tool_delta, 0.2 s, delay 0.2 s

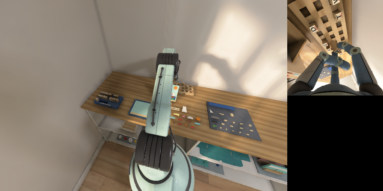R 288 605 811, 33 94 11, 85 -35 41, 26, tips 0 29 102, 16 7 150, -16 8 150. Base. Head -73 46. Camera 728, 0 72 70, 100 0 0

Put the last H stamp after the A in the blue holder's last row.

R563404462510515449485t500500499i495500499m505499498 B500500500 E500500
